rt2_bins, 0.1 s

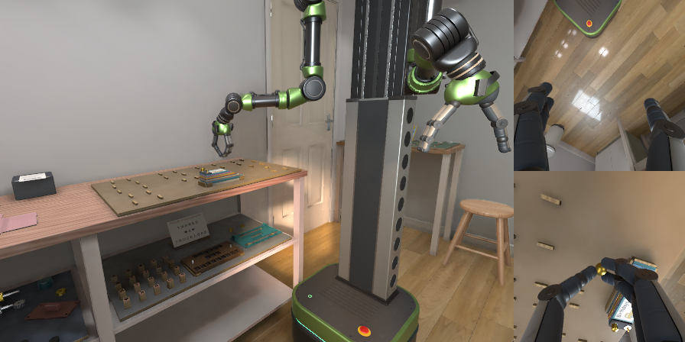R 368 -486 111, -1 -1 -100, -40 91 0, 5, tips 0 -12 145, 12 11 146, -12 10 147. L 321 391 213, 0 0 -100, -58 82 0, 126, tips 0 75 145, 12 -74 147, -12 -74 147. Base. Camera 1018 530 295, -63 -75 -22, -76 65 -3

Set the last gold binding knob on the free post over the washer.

0 140 139 128 128 128 142 255 128 128 128 128 128 128 128 128 128 128 128 128 128 128 128 0 128 128 128 128 128 128 128 128 128 128 128 128
